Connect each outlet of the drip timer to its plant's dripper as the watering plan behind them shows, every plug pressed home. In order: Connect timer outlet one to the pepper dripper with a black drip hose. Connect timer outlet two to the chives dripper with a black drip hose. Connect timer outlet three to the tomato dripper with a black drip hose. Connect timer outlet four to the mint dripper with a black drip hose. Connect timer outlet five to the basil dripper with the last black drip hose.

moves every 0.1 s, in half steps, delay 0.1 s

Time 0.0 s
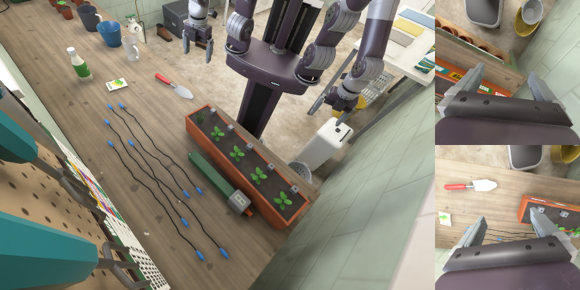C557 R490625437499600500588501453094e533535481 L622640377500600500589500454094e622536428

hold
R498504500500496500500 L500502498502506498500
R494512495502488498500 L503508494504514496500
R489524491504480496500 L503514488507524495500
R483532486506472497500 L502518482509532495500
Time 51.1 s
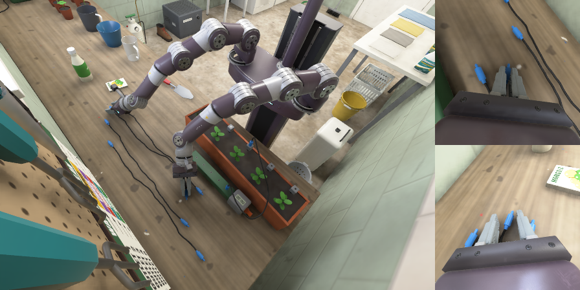C557 R381700424422557525531500595039e475622432 L488700314510571430401500486013e534618373

L493496511
hold
hold
hold
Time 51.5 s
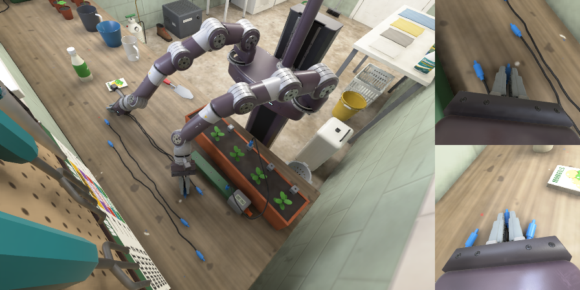C557 R381700423422557525530500595012e475622432 L486699315510571430401500486012e534618374

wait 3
L502496500
hold
L502496500
hold
hold
R508470499 L499474508
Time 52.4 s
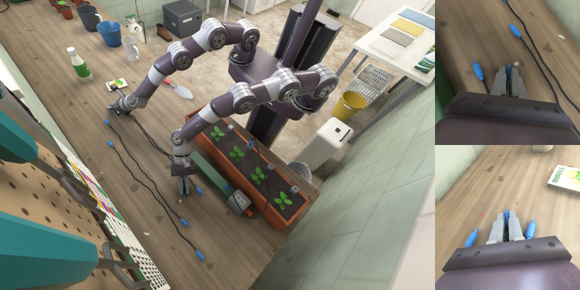C557 R381700424422557525530500595012e475622432 L486699315510571430401500486012e534618374

R516440498498502498500 L499448516504500500500
R526410498497504494500 L504428526510500501500
R536396503497506490500 L513424535516498503500
R545392508495510486500 L522426544524494504500
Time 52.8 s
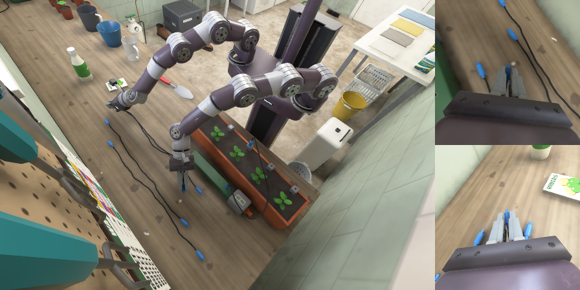C557 R384687423424560525531501595012e476603432 L485688319509574433401500487012e534602376

R555398509494512479500 L532432549532490503500
R564410506492512475500 L538438550536488503500
R570422499490514473500 L542442550538484506500
R575438489488514473500 L546446546537482508500
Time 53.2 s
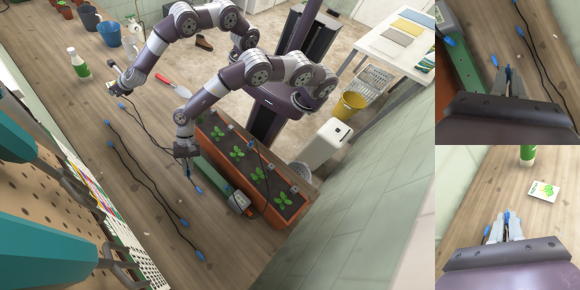C557 R396668424435571526538501592012e483579433 L491675330509587451402499480012e540582376

R578450479489514471500 L544448544535482507500
R583460472489514471500 L544448540535480509500
R586468462486514473500 L542448540535478509500
R589478452484514472500 L541450538533476511500
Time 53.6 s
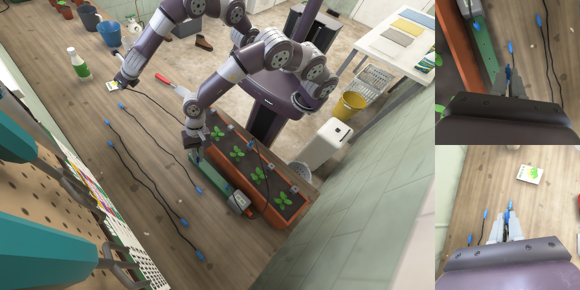C557 R411658419452584526547500588012e489567433 L500664339507596474406499467012e549567374

R594484444484514472500 L539450536531476511500
R594490436484514472500 L539450534531474513500
R597494431483512472500 L535450535529474513500
R597500425481510472500 L531450535527474515500
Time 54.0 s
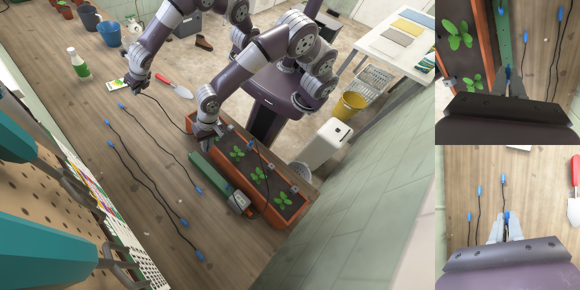C557 R430655407470593520556500583012e495563430 L507653346501600496413499450012e560556374

R596502421480510474500 L529452533525474514500
R594506418482510474500 L525456532523476514500
R592508416482510474500 L521460532521476516500
R590512414480510476500 L519462534521476516500
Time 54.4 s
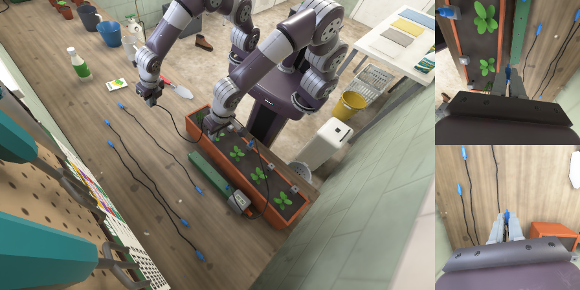C557 R449657391488599509562500578012e500562424 L512644353489599511424499435012e570548376

R587512412480508478500 L517466534519478516500
R585514411480508478500 L513468535517480516500
R585514411480508478500 L511472537517480516500
R583514411480506478500 L506476539515480515500
